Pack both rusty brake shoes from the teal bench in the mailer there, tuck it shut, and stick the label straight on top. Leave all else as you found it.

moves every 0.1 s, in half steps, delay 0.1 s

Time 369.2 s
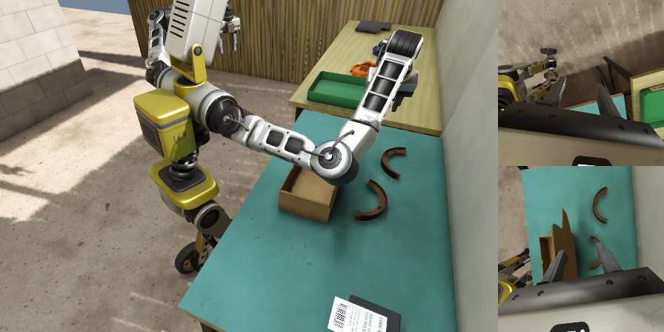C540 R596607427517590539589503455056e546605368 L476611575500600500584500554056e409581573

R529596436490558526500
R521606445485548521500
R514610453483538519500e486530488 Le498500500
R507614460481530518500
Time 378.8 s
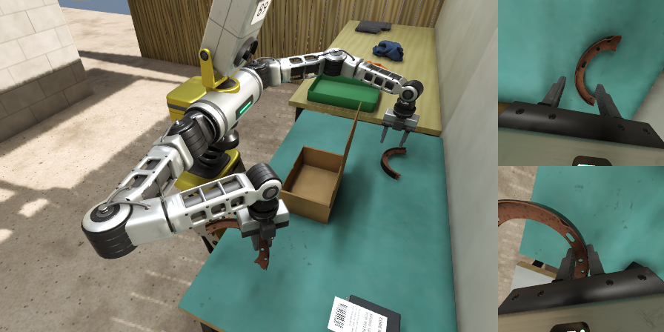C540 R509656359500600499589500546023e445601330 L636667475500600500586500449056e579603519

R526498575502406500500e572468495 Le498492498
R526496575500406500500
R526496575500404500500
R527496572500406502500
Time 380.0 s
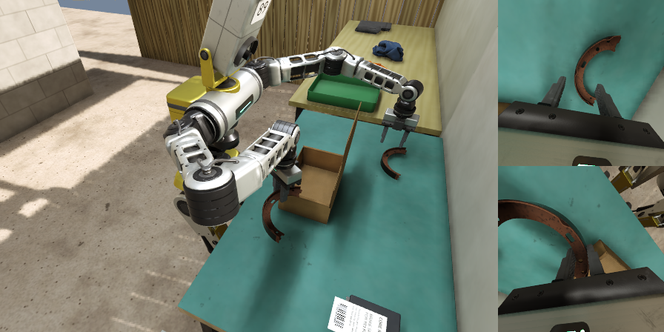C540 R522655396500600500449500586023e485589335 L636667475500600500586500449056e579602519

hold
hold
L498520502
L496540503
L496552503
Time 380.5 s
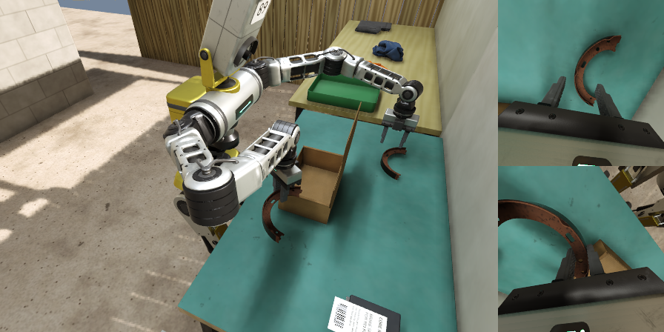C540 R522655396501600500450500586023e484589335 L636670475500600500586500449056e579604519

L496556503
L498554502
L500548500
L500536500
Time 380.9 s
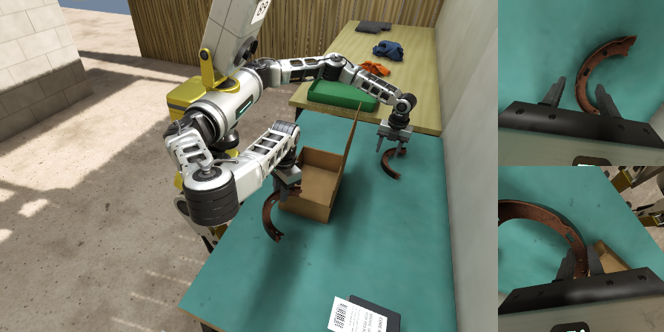C540 R522655396500600500450500586023e484589335 L635681476500600500586500449056e580610518

L498524500
L500512500
L500504500
hold
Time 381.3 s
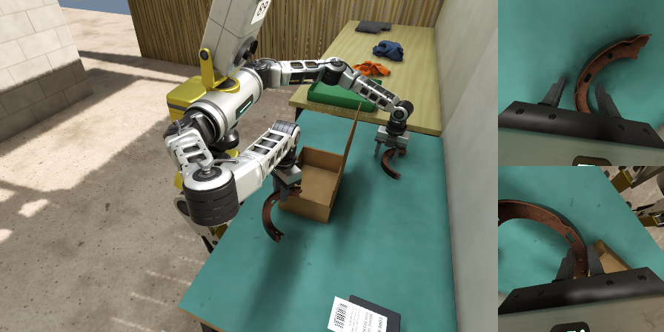C540 R522655396500600500450500587023e484589335 L635686476500600500586500449056e580611518

L500500500500500500460
L500500500500500500460
L500500500500500500460
hold
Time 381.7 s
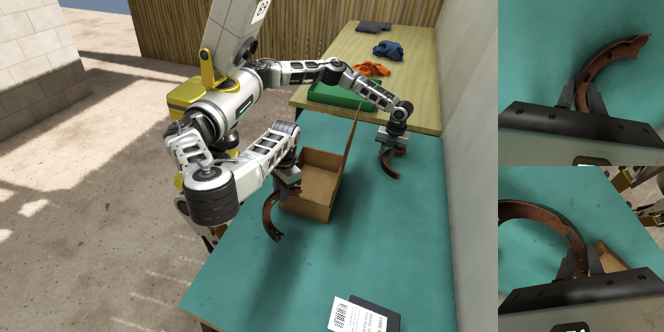C540 R522655396500600500450500587023e484589335 L635686476500600500586500449023e580611518

L500498500
L500490500
L500476500
L500454500
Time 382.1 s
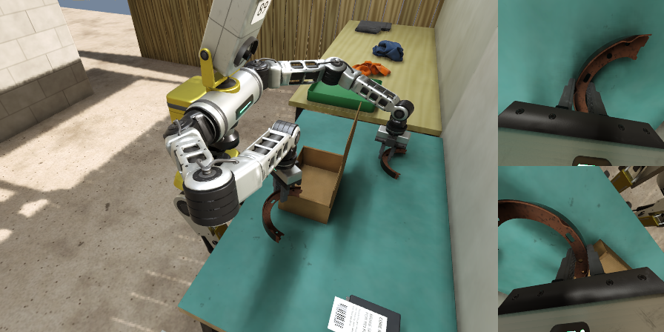C540 R522655396500600500450500586023e484589335 L635684476500600500586500449023e580610518

L500434500e499464506
L500416500e497458509
L500408500e495456507
L500418500
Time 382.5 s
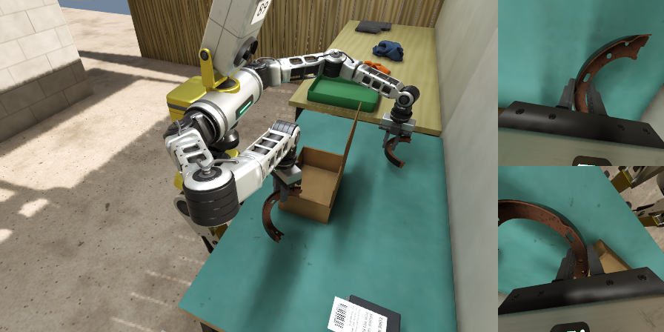C540 R522655396500600500450500586023e484589335 L635667476500600500586500449023e579602520

L500436500
L500464500
L500488500
hold
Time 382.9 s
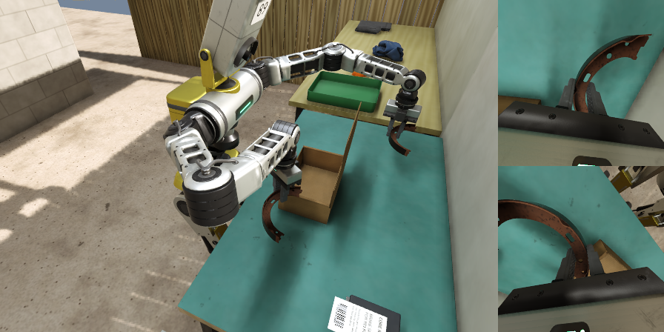C540 R522655396500600500450500586023e484589335 L635658476500600500586500449023e579598520

hold
L484476511
L467448522
L452426529500498498500
L441418533
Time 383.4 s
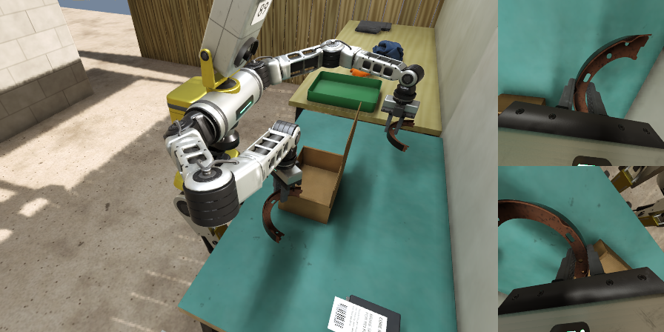C540 R522655396500600500450500586023e484589335 L631651479500600500586500449023e575594529

L431416537500498500500e465468563
L423416536500498500500
L415422534502498500500
L406430529502496500500
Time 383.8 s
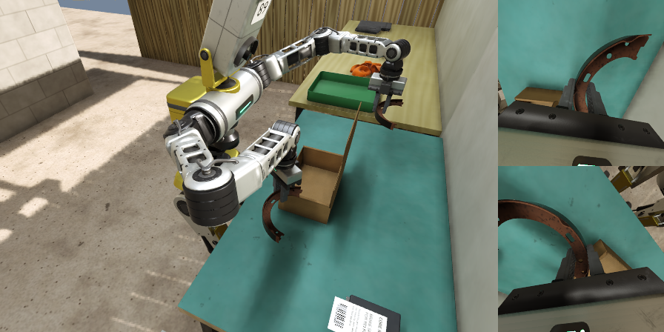C540 R522655396500600500450500587023e484589335 L615632487502600500587498451023e567589543

L398446520
L390462512500496500500e463502545
L387484496e470500534
L389506481500496502500e482502522
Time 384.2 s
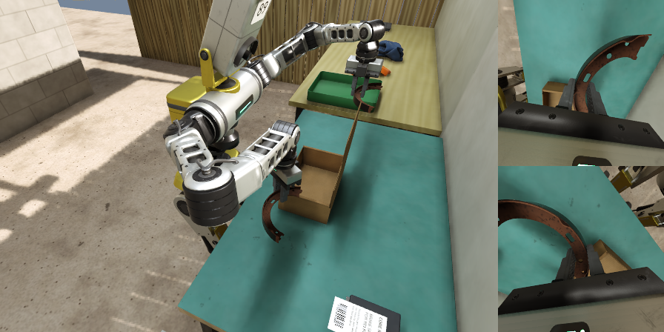C540 R522655396500600500450500587023e484589335 L592622491503600501588497453023e559589552

L396528466e495500505
L406544450498496502500e506494491
L417558436e523486467
L430564425498498502500e535478447
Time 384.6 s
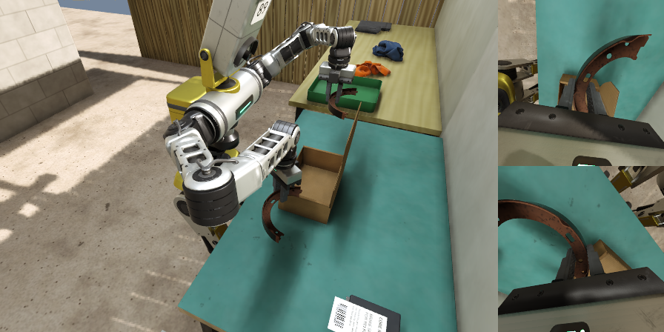C540 R522655396500600500450500587023e484589335 L570629482503600501590497456023e560588551

L442568417499498504500
L453570409
L464570403498498502500
L472568399e547492380
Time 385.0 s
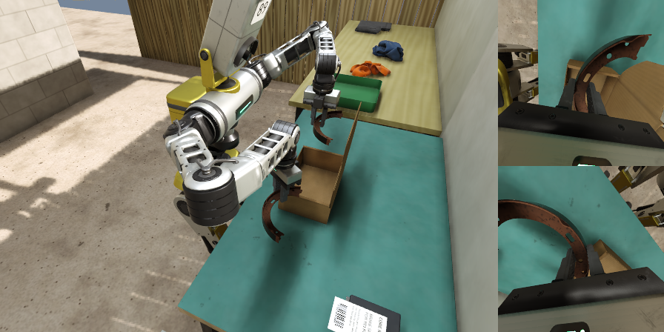C540 R522655396500600500450500587023e484589335 L559644464502600501590499457023e571584531

L480562398498498502500e537500377
L486556401e528510385
L492546412e519518403
L495534430496500503500e509516425
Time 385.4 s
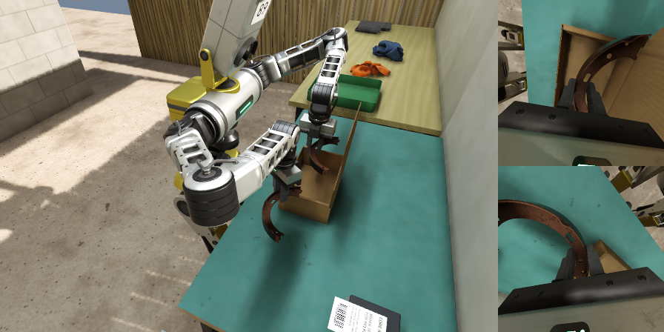C540 R522655396500600500450500587023e484589335 L555657443501600501591500458023e578586506

L497520460
hold
hold
hold
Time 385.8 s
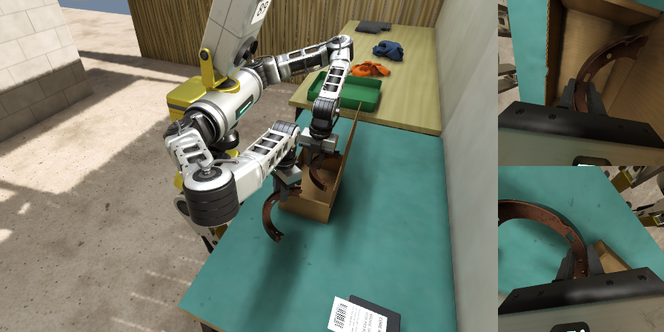C540 R522655396500600500450500586023e484589335 L554660436500600500591500458023e578587502

L500500498
hold
L500502500
L504520499
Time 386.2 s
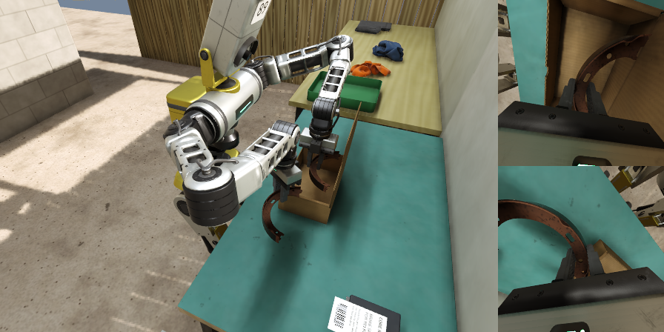C540 R522655396500600500450500587023e484589335 L554661436499600500591500458023e578587501

L506540497
L508556497
L508562497
L506560497
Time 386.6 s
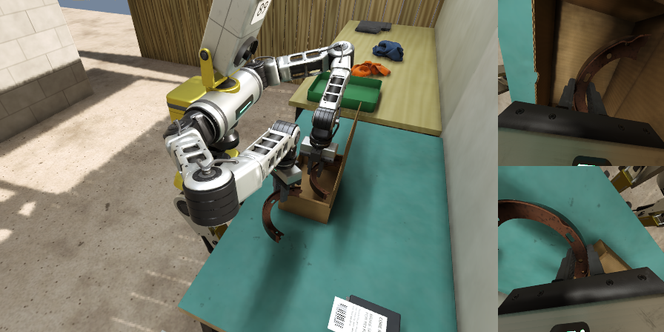C540 R522655396500600500450500587023e484589335 L556672435499600500591501458023e580594499

L506554497
L506544497e501518486
L506536499
L506524499
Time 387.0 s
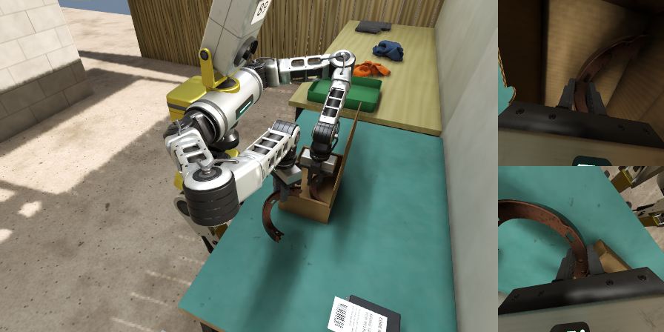C540 R522655396501600500450500587023e484589335 L557683434499600500591501458023e580599496

L506516497
hold
L500502500
hold
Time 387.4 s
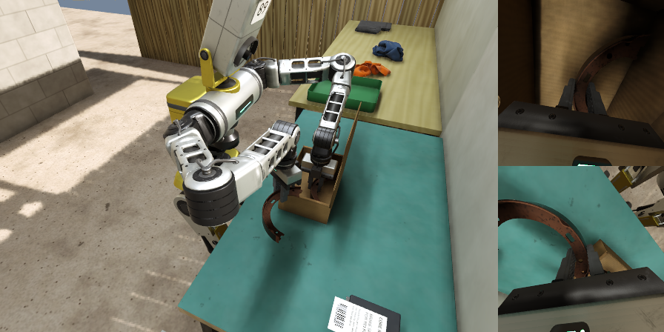C540 R522655396500600500450500586023e484589335 L558685434500600500591500458023e581600496

hold
L500498500500500500511
hold
hold
hold
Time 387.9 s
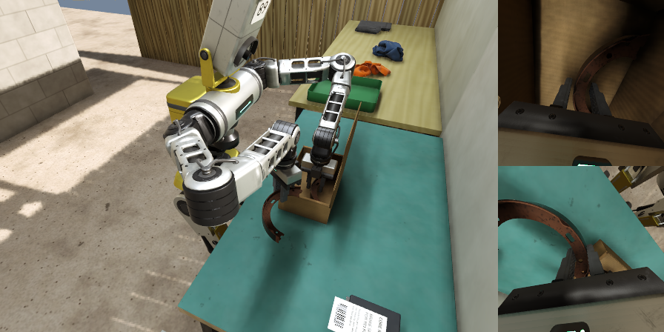C540 R522655396500600500450500586023e484589335 L558685434500600500591500458034e581600496

L500498500
L498484500
R503498504 L498466500
R514498524 L496448503
R529498550 L493434507
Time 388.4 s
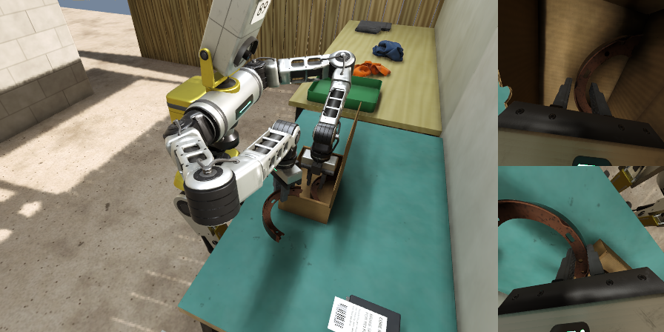C540 R523655398500600500450500587023e487589336 L557678434500600500591500458034e580597498

R543498571 L491422516498500502500
R552500584e591486565 L491418528492500503500e492458554
R555506592e591490575 L494422546487502506500e488468590
R556508596e586498582 L499430563483502507500e481484617
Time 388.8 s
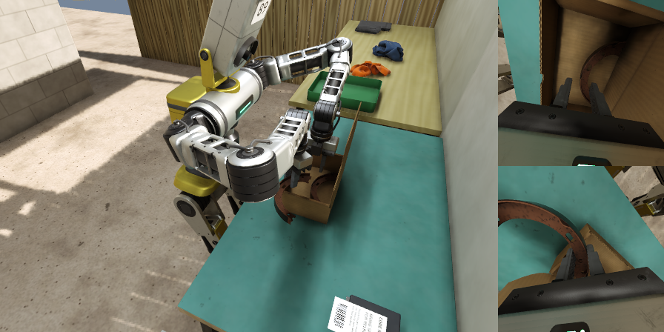C540 R534656415500600500450500587023e507586350 L555660440497600494590500457034e578588511

R556510598e579504587 L510436575478502504500e467500642
R554512598e569508591 L519440582474500501500e447518658
R550514597e559512591 L531444584470498493500e427534658
R545514591e549514591 L544446584469496485540
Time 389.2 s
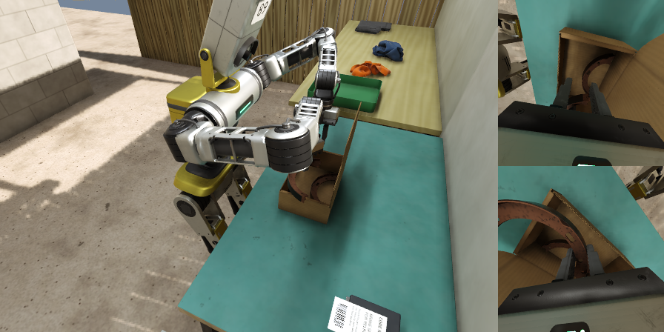C540 R546659437500600500450500587023e523588371 L560647458498597474590491458034e567592544

R536512577500500500500e534512577 L555450579472492479540
R527508560 L565452576473490472540
R516504532 L577458567475488464517
R504500509 L586464560478486457500
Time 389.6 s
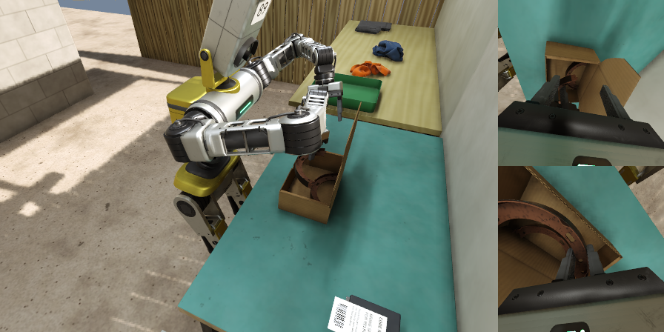C540 R552661451500600500450500586023e529591384 L574636475520587454588463469085e544606567

L591474544485486452500
L591486532493486450500
L580496518498490456500
L563502509502492465500
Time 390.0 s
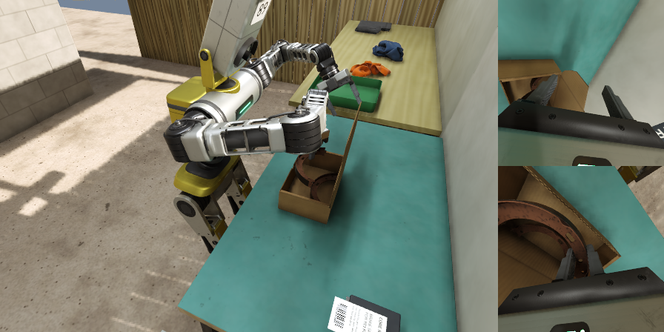C540 R552661451500600500450500587023e529591384 L593632482552570451571433480085e534612572

L535502502502496479500
L510500498501498494500
hold
hold
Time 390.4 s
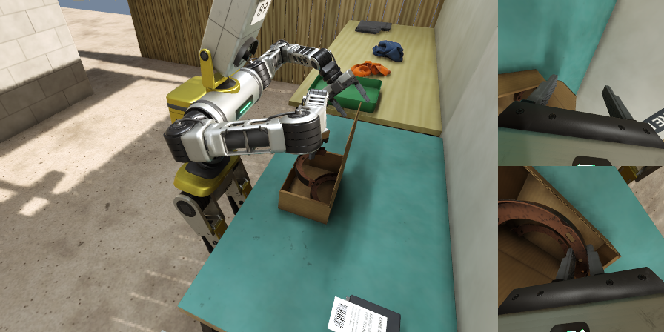C540 R552661451500600500450500587023e529591384 L597632483559566454565427481085e535612572

hold
R500520500
R500542500
R500558500
R502564500
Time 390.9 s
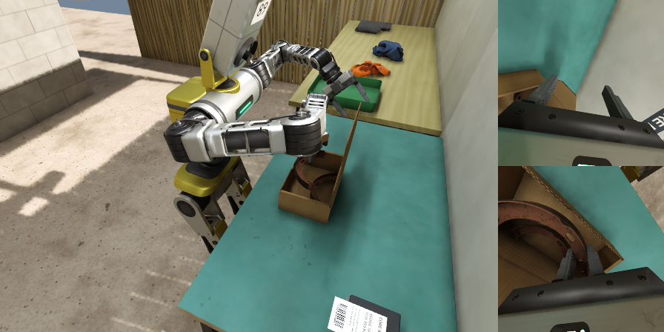C540 R552667451500600500450500587023e530595384 L597632483559566454566427481085e535612572

R502560500
R502554498
R502544498
R506534497
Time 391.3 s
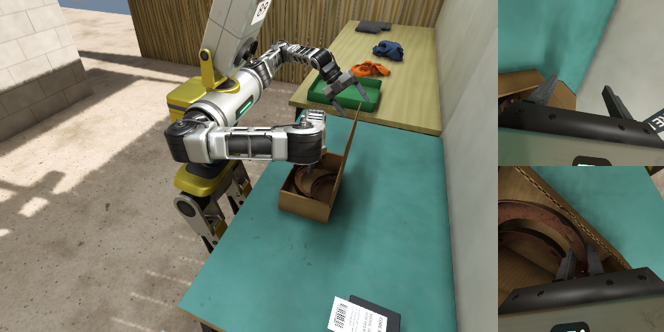C540 R553680450500600500450500586023e531602386 L597632483559566454566427481085e535612572

R506524497
R504516497
R502508500
hold
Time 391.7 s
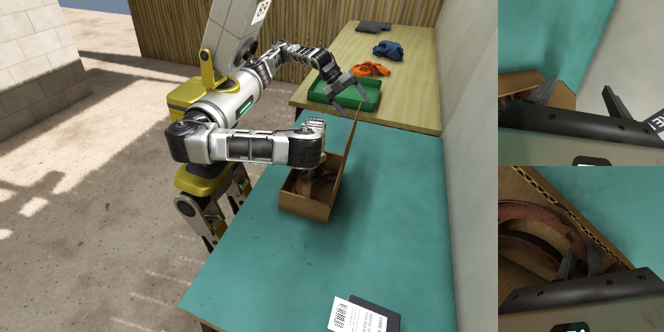C540 R554685450500600500450500587023e532605386 L597632483559566454566427481085e535612572

R500498500
hold
R500500500500500500511 L504500499500500500493
L528504487
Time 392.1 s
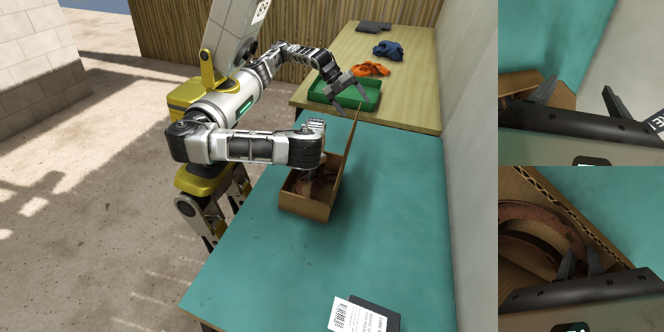C540 R554685450500600500450500586032e532605386 L598632483559566454566427481078e535612572

R500496500 L556508474500502502500
R502482498 L580510461503502504500
R500462498 L597510454503502504500e580458449
R500442498 L607512450e580458439
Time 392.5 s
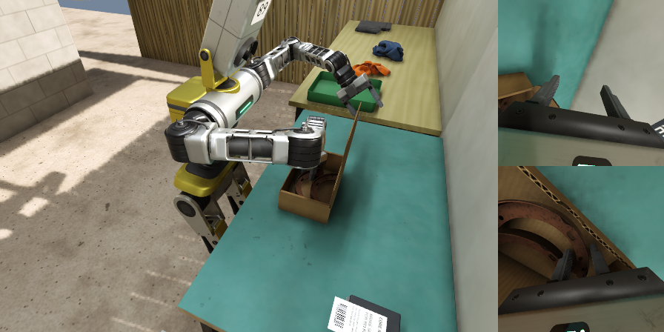C540 R554681450500600500450500586034e531602385 L614635475557568454567429479078e550605564

R497426496500504500500 L611512449502502502500e577462431
R494416487502518498500 L607512452503502504500e570468426
R489412475503532493500 L601512453
R484416456506552489500e464436446 L586508460500502502500
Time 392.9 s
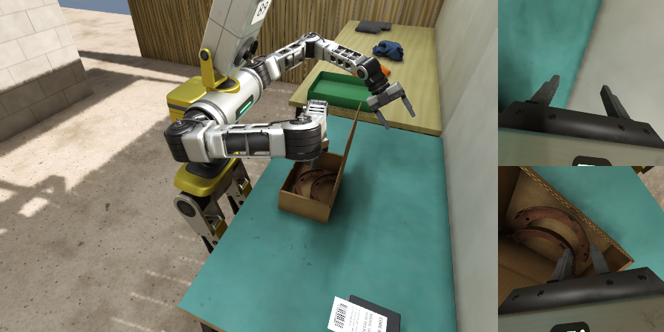C540 R553663447503600501462500592034e528591380 L638638464555570454569431477078e565598548

R479422443508570488500e451434432 L567506468
R476430433512582488500e440440426 L538502483
R476434425514590485500 L513500496
R478436423516592487500
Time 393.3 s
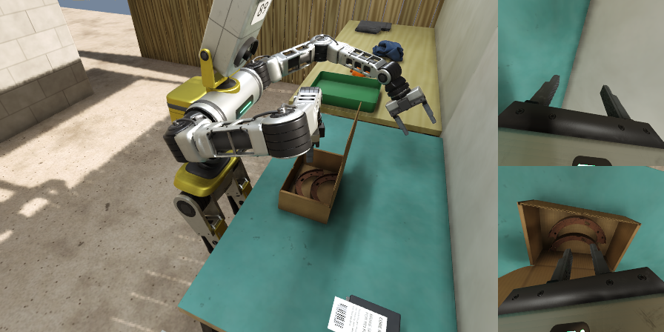C540 R548647432516599504521493598034e515578364 L647639459554570454569432476078e571597540

R480440422520592486540
R484444424522592488540
R488444423523592490540e411476445
R492448422525592489513e410482451
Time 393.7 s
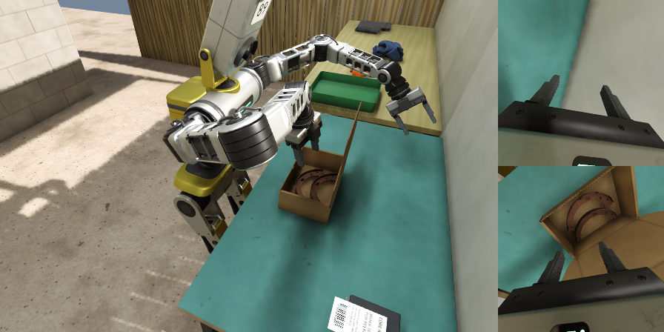C540 R544634415528596505577474559074e495572349 L647639459554570453569431476078e571597540

R496454423528592489500e413496455
R501460425530590488500e420506462
R507464426532588488500e427510468
R513468426535588490500
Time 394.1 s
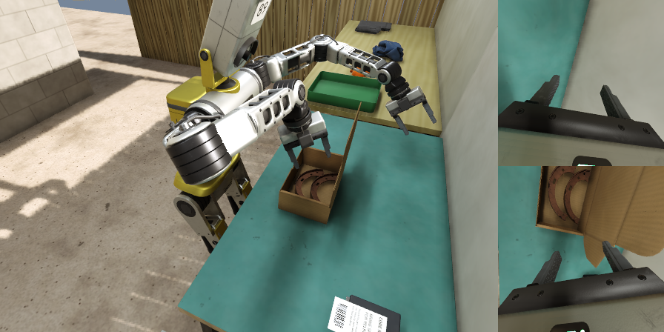C540 R544624398540592503591460489078e477572340 L647639459554570453569431476078e571597540

R519472427537588489500
R526480428539588489500
R530486432541586489500e470514489
R537494436541586489500e481510493
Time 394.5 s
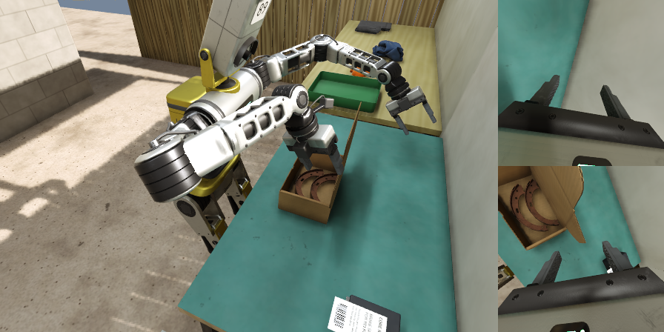C540 R549620382549587500558468425078e467576336 L647639459554570453569431476078e571597540

R544498439543584488500e493512495
R552506442547584488500e503512495
R557512445548584487500
R562516448548582485500
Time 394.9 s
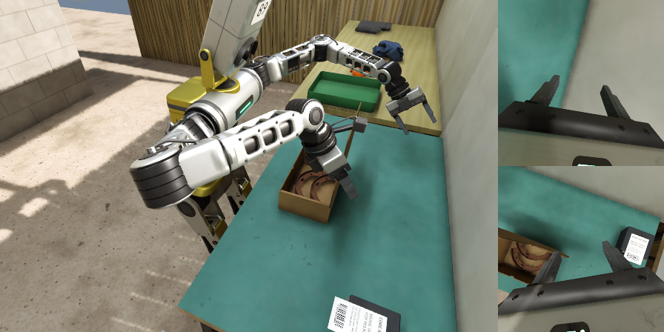C540 R560621369555583496497498400078e468579335 L647639459554570454569431476078e571597540

R568520451550580485500
R573526454552580484500
R578532457554578484500e546508506
R583536463556576484500
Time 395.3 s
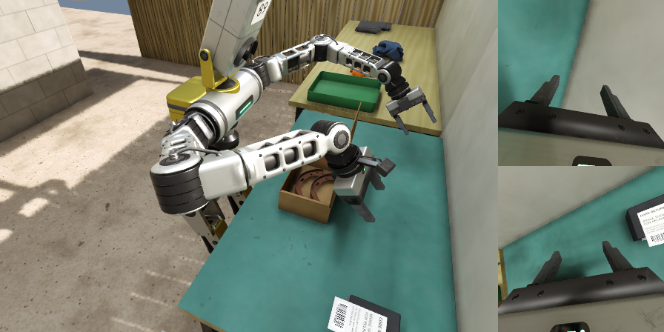C540 R576626358561579493443537426078e476582335 L647639459554570454569431476078e571597540

R585538464556576484500
R586540468556574484500
R582540473554568482500
R571534479548556485500
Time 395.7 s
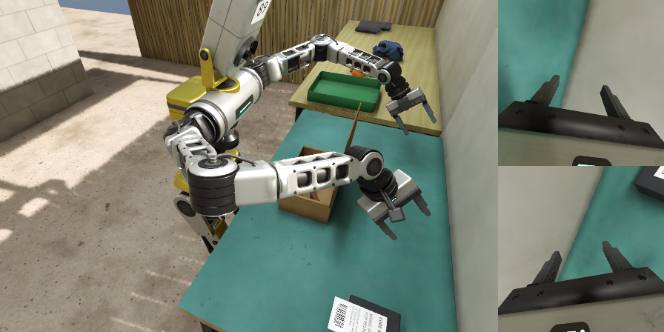C540 R595635351566575490425565488078e489587338 L647639459554570454569431476078e571597540

R558528485539544489500
R533516492521526492500
hold
hold
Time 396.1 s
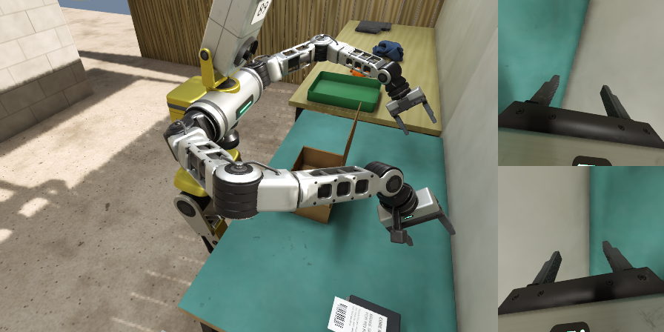C540 R603639349568573489429569516078e495591340 L647639459554570454569431476078e571597540

hold
B499500500
B492500500
B479500500
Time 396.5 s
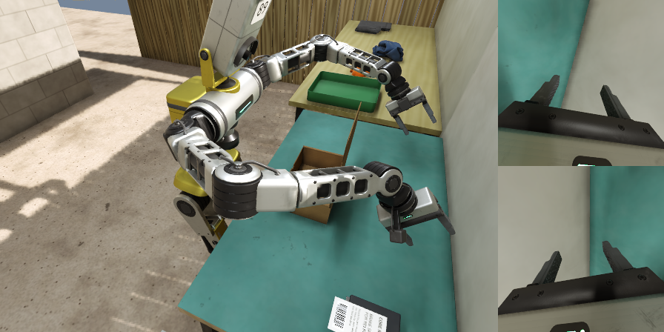C540 R602639349568573489429569515078e494591340 L647639460554570454569432476078e569597540

B464500500
L494496501 B452500500
B445500500
B443500500
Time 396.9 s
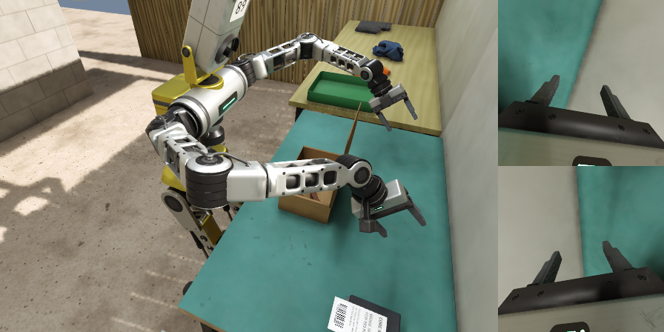C540 R584639358568573489429569515078e476591349 L629639468554570454569431476078e552597548

B446500501
B452500501
B462500500
B476500500
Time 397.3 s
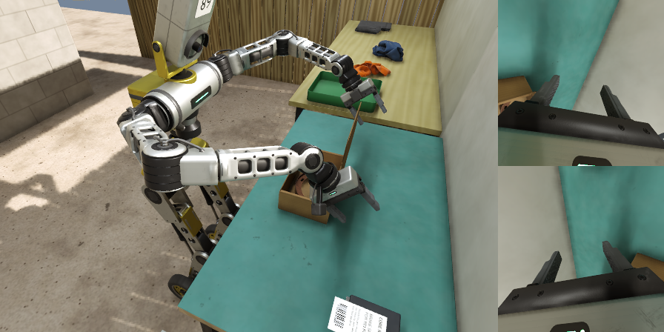C540 R564639367568572489429569515078e457591358 L609638478554570453569431476078e532597558

hold
hold
hold
hold
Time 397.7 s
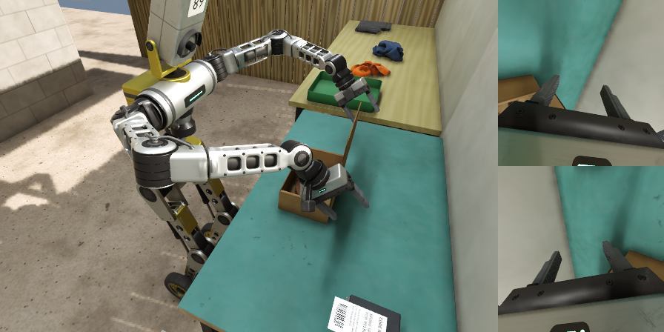C540 R563639368568573489429569515078e455591359 L608639479554570454569431476078e530597559

hold
hold
hold
R508502501506506499500 L508502486
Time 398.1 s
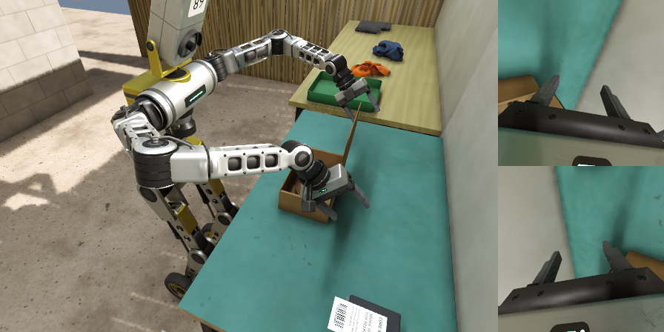C540 R563639368568573489429569515078e455591359 L607639479554570454569431476078e530597559

R515504503509512496500 L518504474
R521508504513514496500 L524508465
R523508504515514495500 L524510463
R521506502513514496500 L522508464
